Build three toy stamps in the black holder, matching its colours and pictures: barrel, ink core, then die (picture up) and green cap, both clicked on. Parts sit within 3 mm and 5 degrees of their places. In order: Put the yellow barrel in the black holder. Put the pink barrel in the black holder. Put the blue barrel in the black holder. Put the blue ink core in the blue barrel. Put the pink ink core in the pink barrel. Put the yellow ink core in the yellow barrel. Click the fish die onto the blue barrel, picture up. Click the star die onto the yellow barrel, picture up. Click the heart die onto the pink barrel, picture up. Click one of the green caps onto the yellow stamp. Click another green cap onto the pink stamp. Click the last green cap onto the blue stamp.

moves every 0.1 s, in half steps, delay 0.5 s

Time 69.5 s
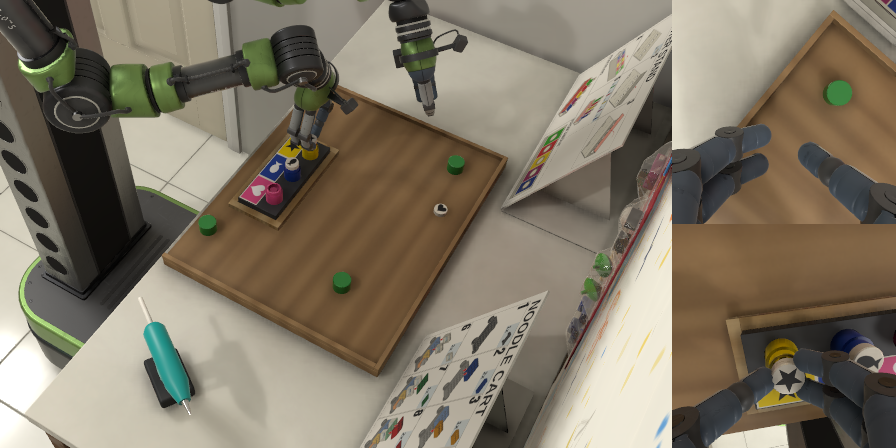C553 R500781509494599492447490416013t500486643i512515646m488515646e409732486 L553768521526597502507500400019t500519646i512482647m488482646e459733568

R496524499
R496506499
R494486498
R494484498
R496486499
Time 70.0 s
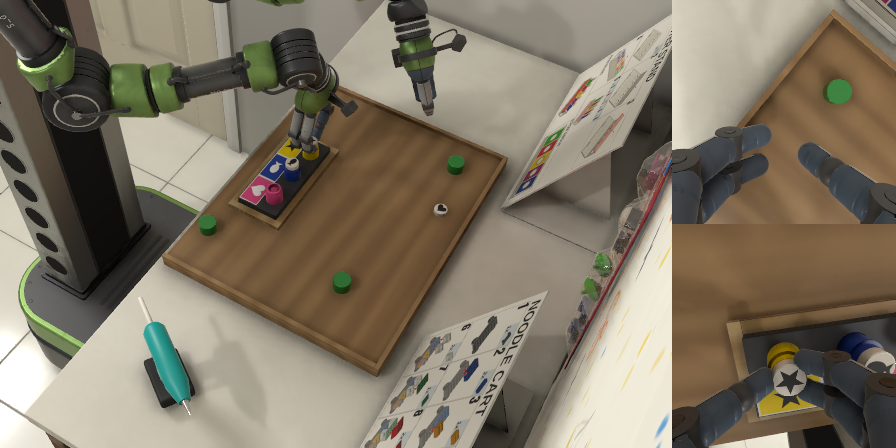C553 R501783510495600491447490416012t500486643i512516645m488515645e409731486 L552768521526597502507500400019t500519646i512482647m488482646e459733568

hold
hold
hold
hold
R498506499t500515493i500485494m500485494 Lt500505499i500495500m500495500
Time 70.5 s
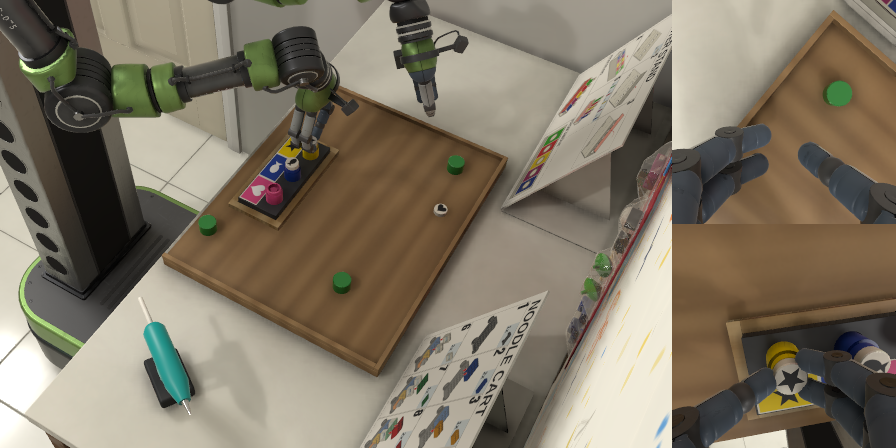C553 R501782510494599491447489416012t500487642i512516646m488516646e409732486 L553768521525597502507500400019t500519646i512482647m488482646e459733568

R498510499t500499500i500499500m500499500
R498510499t500499500i500501500m500501500 Lt500505500
Rt500498500i500503500m500503500
R498500499t500498500i500504500m500504500 Li500499500
R498494499t500493501i500508500m500508500 L499498496
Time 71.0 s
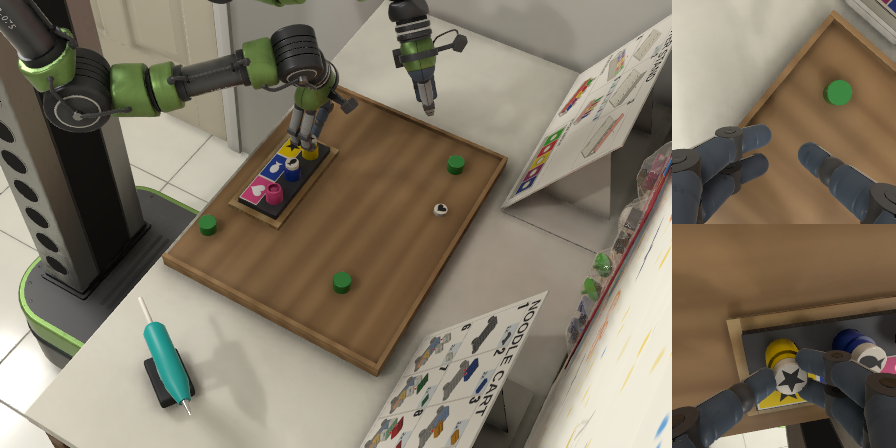C553 R500781510494599491447490416012t500487642i512517646m488516646e409732486 L553768521526597502507500400019t500519646i512482647m488482646e459733568

R498472499t500489502i500508500m500508500 L502494475499502504500
R493448496t500492502i500505500m500505500 L506490449499504508500
R468436481499502496500 L509496419502506513500
R437438461499504491500t500498501 L515508395503508516500
R407450443498506487500 L516522383503510518500
